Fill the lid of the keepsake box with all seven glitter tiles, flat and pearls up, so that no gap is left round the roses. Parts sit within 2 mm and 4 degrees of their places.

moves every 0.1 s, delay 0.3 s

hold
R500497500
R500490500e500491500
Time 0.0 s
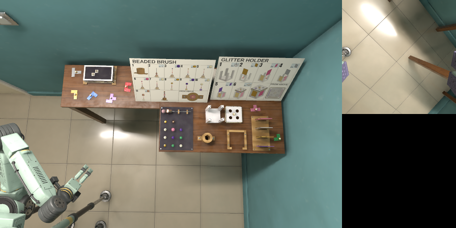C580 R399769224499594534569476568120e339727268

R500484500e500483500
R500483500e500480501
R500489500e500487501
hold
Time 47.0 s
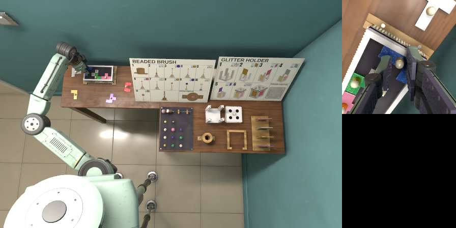C580 R383808369500600500452500588019e354752283

R499475497
R493475489500498500504e496485489
R486484476500496500500e487488477
R479496463500495500511e478495464
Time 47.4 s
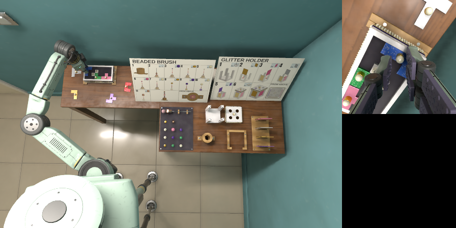C580 R383801369500600501452500588019e354749283

R475509456500494500500e474503456
R473522453499493500500e475508454
R473532452499493499500e476515451
R478532461499495499500e483513460
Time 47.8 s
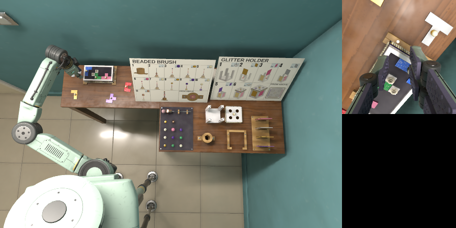C580 R375798355499600501446499584030e346746269

R485525473499497499500e489511471
R492514485499498500500
R497506494
hold
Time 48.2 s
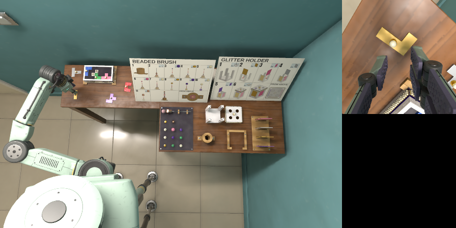C580 R365810339500600501439500580030e338752252

hold
R501503499
R501508499
R501511499
R501511500
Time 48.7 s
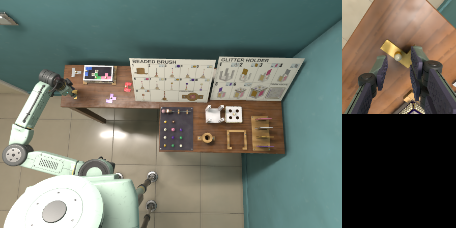C580 R365812337500600500439500579030e338752250

R500509500
R500506500500500500470
R500503500
hold
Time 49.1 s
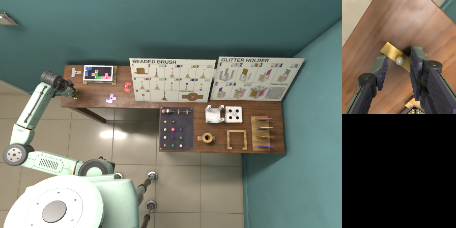C580 R365816337500600500439500579030e338755251

hold
hold
hold
hold
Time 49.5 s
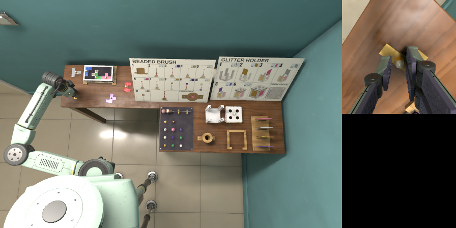C580 R365817337500600500439500579011e337755251

hold
R500499500
R500493500
R501485500
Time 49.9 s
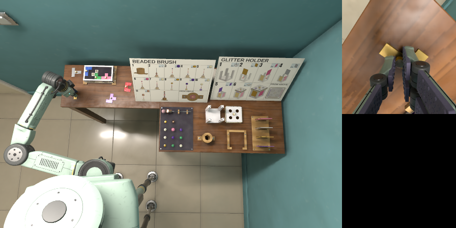C580 R365817337500600500439500579009e337755251

R505474503e504485505
R513466509e507480512
R526463517e511480523
R537464524e515481532
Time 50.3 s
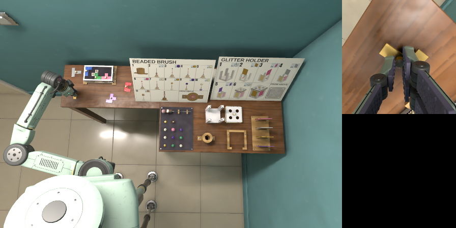C580 R365813337500600500438500579009e338752251

R545471528e519484539
R548480530e522487541
R548490530e524491541
R548496531e525496540
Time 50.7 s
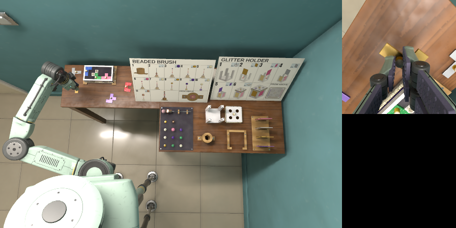C580 R378798345500600500439500579009e344744264

R548500530501501500500e527500540
R548501530e529501538
R542504527e528501533
R535508522e524504527
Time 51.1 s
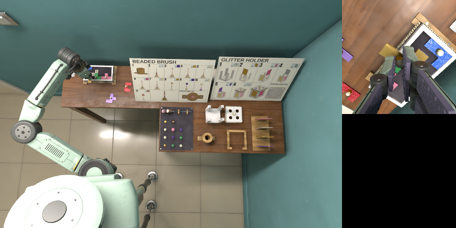C580 R398794357500600499439500579009e356742282

R522517514e513508516
R510525506
R502523502
R500516500
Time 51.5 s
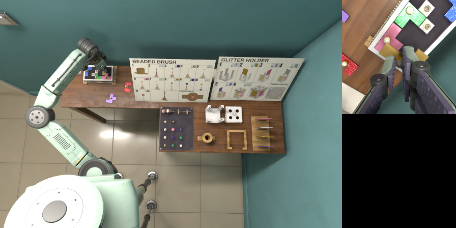C580 R415796368500600500439500579009e366743293

R499509500
hold
R500500500
hold
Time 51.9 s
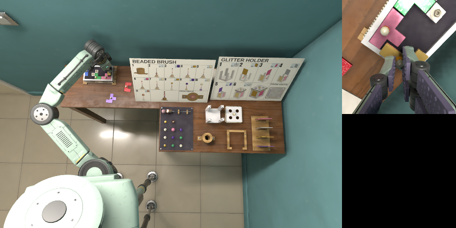C580 R416805369500600500439500579009e365748294

hold
R500501500500501500500
R500502500500502500500
R500503500500502500500
R500504500
R500504500
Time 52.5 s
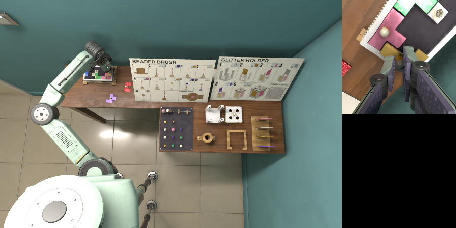C580 R416805369500600500440500580009e365748294

R500504500
hold
hold
hold
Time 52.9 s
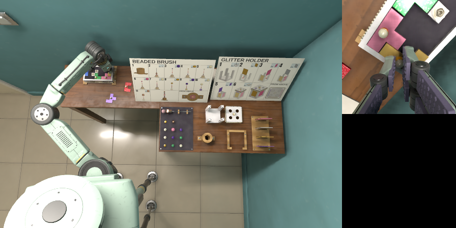C580 R416807369500600500441500581009e365749294

R500500500500500500510
hold
hold
hold
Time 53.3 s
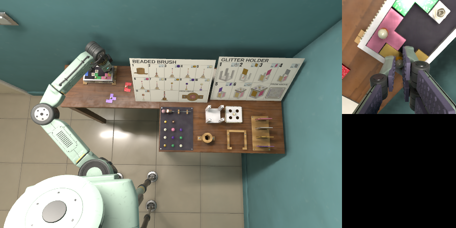C580 R416807369500600500441500581009e365749294

hold
hold
R500497500
R500491500
R500482496500497500500e501487497
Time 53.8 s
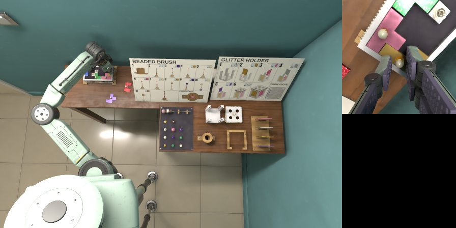C580 R416807369500600500441500581019e365749294

R500475489500491500500
R500475477500481500504
R501483462499468500500e484481475
R502496451499459499510e479482468
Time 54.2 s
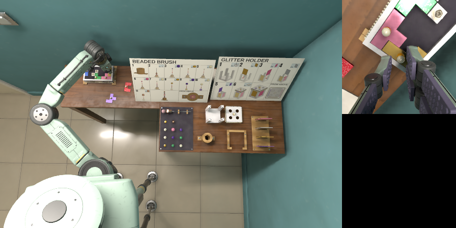C580 R416802368500600500439500579019e365747294

R502510446499455499500e475499469
R502522448499457500500e476509473
R502532453499460500500e480507475
R501532463499468499500e486504480
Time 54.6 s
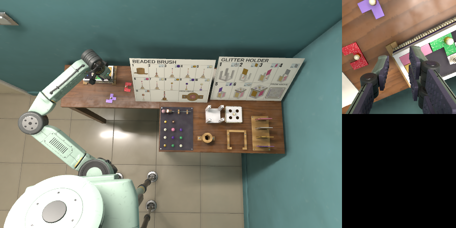C580 R417798348500600501406500533030e356739281

R501524478499481499500
R501515489499491500500
R500507496
hold
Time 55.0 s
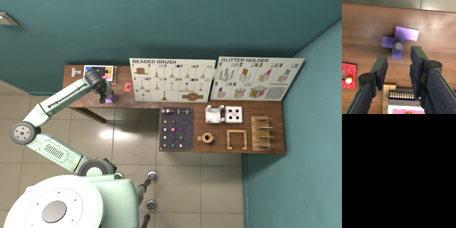C580 R417810333500600501401500489030e350741272

hold
hold
R501504500
R501508500
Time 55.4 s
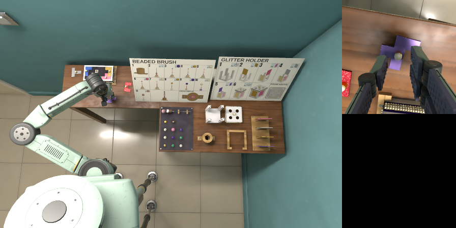C580 R417812332500600500401500486030e350742272

R501511500
R501512500
R500509500
R500505500500500500470
R500502500
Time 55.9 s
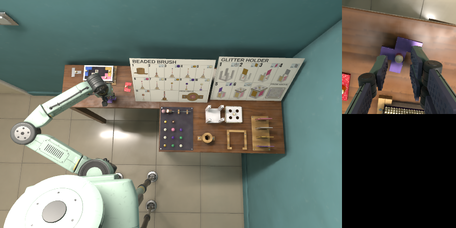C580 R418815332500600500401500486030e349744273

R500501500
hold
hold
hold
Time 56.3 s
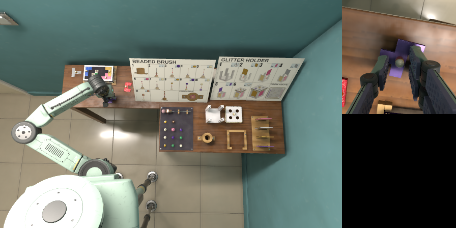C580 R418817332500600500401500486020e349745274

hold
hold
R500499500
R500493500
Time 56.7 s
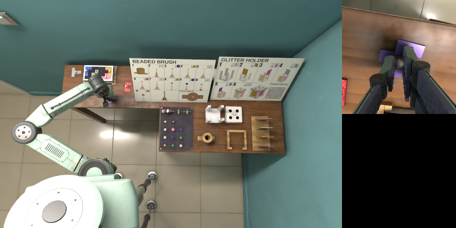C580 R418817332500600500401500486009e349745274

R499484501
R498473506e503487498
R496466515500499499500e506484500
R492463530500498500500e510486508
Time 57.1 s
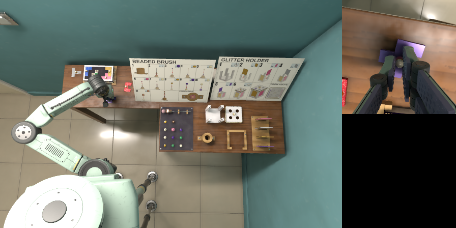C580 R418815332500600500401500486009e349744273

R488464543500497500500e514490516
R485472550500496500500e517494522
R484481552501496500500e519498525
R485491550501496501500e519502525
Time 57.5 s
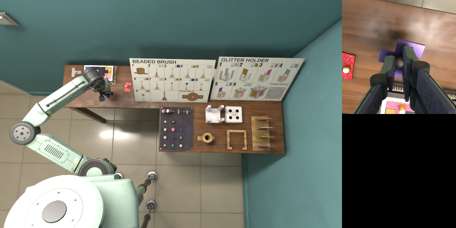C580 R415801341500600500401500484009e353738276

R487498545501496501500e519505525
R491504531e513505517
R495508518
R497517508
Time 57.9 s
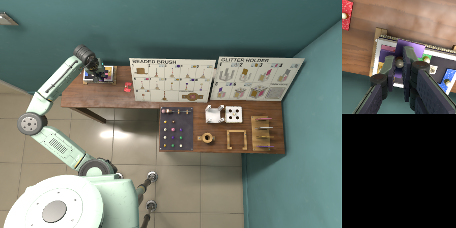C580 R409794362501600499402501479009e362739287

R499525503
R500525500
R500518499
R500509500
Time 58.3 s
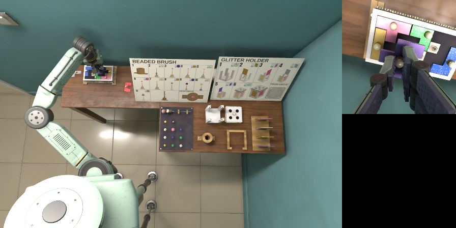C580 R407799369500600500403500477009e363743290

R500503500
hold
hold
hold
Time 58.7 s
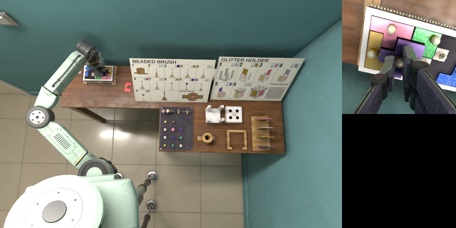C580 R407805369500600500403500477009e362745290

R500501500
R500503500
R500504500
R500504500
R500504500
R500503500
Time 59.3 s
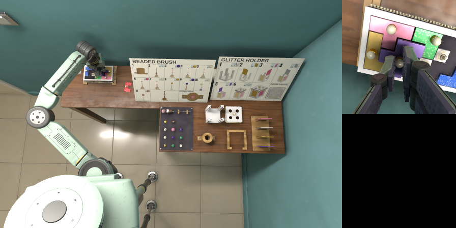C580 R407806369500600500403500477009e362746290

hold
hold
R500501500500499500510
hold
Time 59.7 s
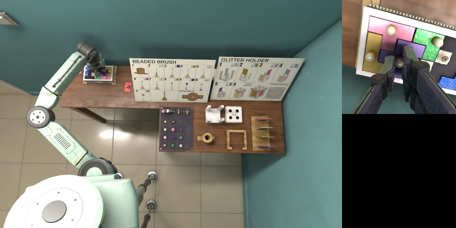C580 R407807369500600500403500477009e362746290

R500500500500500500500
hold
R500499500
R500494500e501493498
R501486500
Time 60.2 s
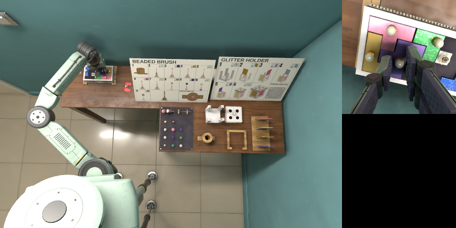C580 R407807369500600500403500477019e362746290

R503478499500499500500
R507474496500496500504
R518479489500489500500
R530490481500482500511e505485498
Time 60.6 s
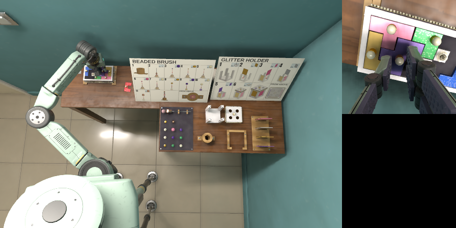C580 R407803369500600500403500477019e363743290

R541504475500476500500e503498502
R547515472500472500500e502508506
R548527472499471499500e506508510
R544533474499473499500
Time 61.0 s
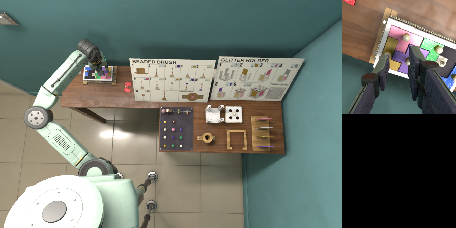C580 R416797363500600501409500459030e364739289

R534529479500479500500
R521519487500487500500
R511510493500493499500
hold
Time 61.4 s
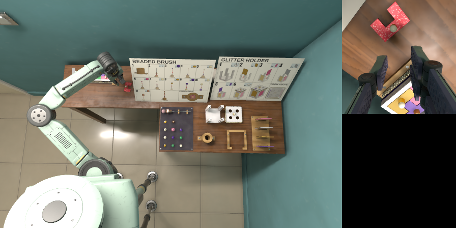C580 R435808352500600500432500427030e367741293

hold
hold
R500504501
R500508501
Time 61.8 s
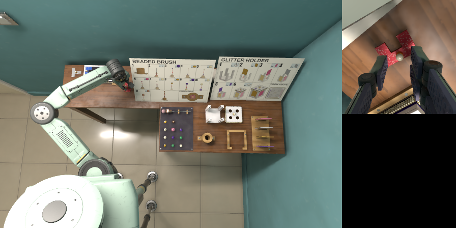C580 R439812349500600500439500421030e367742294

R500511500499501500500
R499511499
R499508500
R500505500501500500470
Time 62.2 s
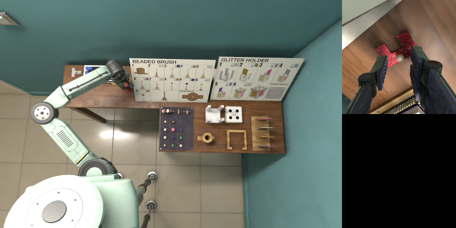C580 R439814349500600500438500421030e367744295

R500502500
hold
hold
hold
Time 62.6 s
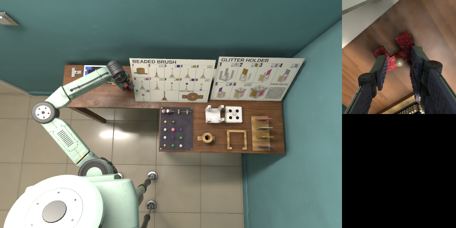C580 R439817349500600500438500422028e367745295

hold
hold
hold
R500499500
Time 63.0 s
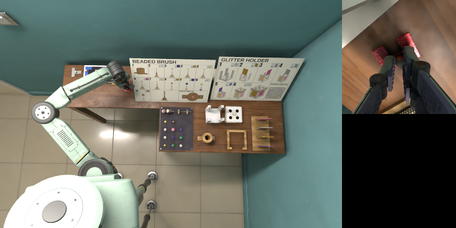C580 R439817349500600500438500422009e367745295

R500493500
R499485501500501500500e502490498
R494474504500506500500e500487495
R487466508499513500500e498488493
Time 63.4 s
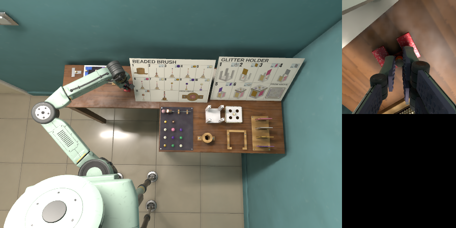C580 R439816349500600500438500422009e367745295

R475462515499525500500e495493492
R464464521500536500500e492498492
R457471525500543500500e491505494
R454480527500546501500e493508497
